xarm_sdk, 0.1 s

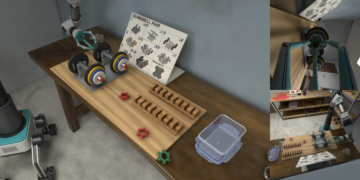R 134 -631 94, -85 -51 -13, -35 36 87, 41, tips 0 -27 199, 23 14 200, -23 14 199. Base. Camera -1107 -601 797, 73 -18 -66, -24 -97 0
arm.set_servo_cartesian([133.7, -630.7, 94.3, 98.7, -28.8, -63.5])
arm.set_gripper_position(198)
arm.move_thumb(0.0, -27.1, 199.3)
arm.move_index(23.0, 13.6, 199.6)
arm.move_middle(-22.8, 13.6, 199.2)
base.move(0.0, 0.0, 0.0)

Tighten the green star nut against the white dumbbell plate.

arm.set_servo_cartesian([134.1, -630.8, 94.3, 97.7, 11.2, -57.6])
arm.set_gripper_position(200)
arm.move_thumb(0.0, -27.3, 199.4)
arm.move_index(23.0, 13.0, 199.7)
arm.move_middle(-23.2, 13.9, 199.4)
base.move(0.0, 0.2, 0.0)
